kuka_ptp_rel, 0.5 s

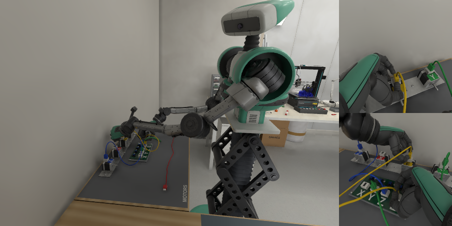R joints 11 19 -25 91 42 -44 24, 493 -45 38, -2 62 -79, 100 6 3, 0, tips 19 38 104, 21 51 105, 7 44 67, -10 40 60, -21 40 54. L joints 44 2 -39 47 50 -34 23, 626 -54 62, -1 -62 -78, -100 5 -3, 11, tips 18 -29 106, 18 -66 108, 7 -43 74, -10 -41 65, -21 -39 59. Torso joints 381. Base. Camera 269 892 562, 9 -94 -34, -99 -10 2

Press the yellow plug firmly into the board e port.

R: PTP_REL {A1 0.13, A2 -0.12, A3 -0.14, A4 -0.76, A5 0.32, A6 0.51, A7 -0.50}
R: GRIP(0.3)
R: SET_middle({middle_x 0.0, middle_y 1.3, middle_z -3.4})
R: SET_ring({ring_x 0.2, ring_y 1.8, ring_z -2.6})
R: SET_little({little_x -0.5, little_y 1.0, little_z -1.1})
L: GRIP(11.0)
